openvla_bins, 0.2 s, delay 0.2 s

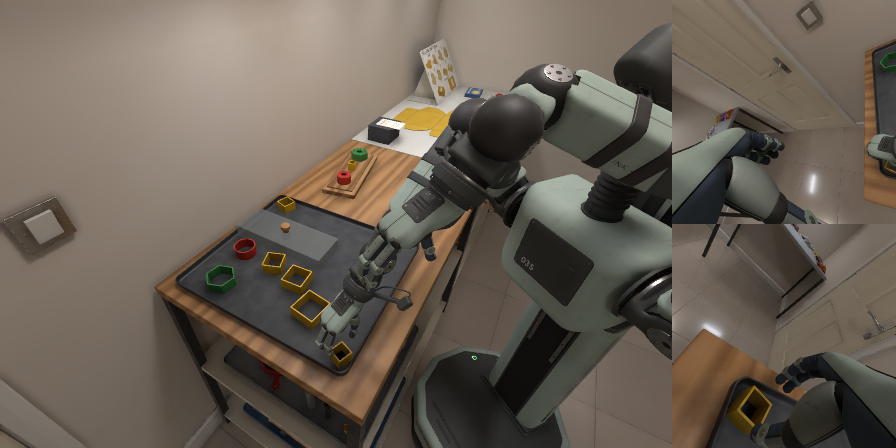R 9 241 702, 1 78 63, -81 38 -46, 46, tips 13 10 105, 20 68 105, 5 69 105, -8 34 56. L 82 53 449, 1 78 63, 94 -22 27, 81, tips 13 10 103, 18 -89 104, 3 -89 105, -11 -90 102. Base. Camera 1547, 0 -78 -63

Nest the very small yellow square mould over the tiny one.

129 128 128 128 128 128 148 128 128 128 128 128 128 128 128 128 128 128 128 128 128 128 128 128 128 255 128 128 128 128 128 128 128 128 128 128 128 128 128 128 128
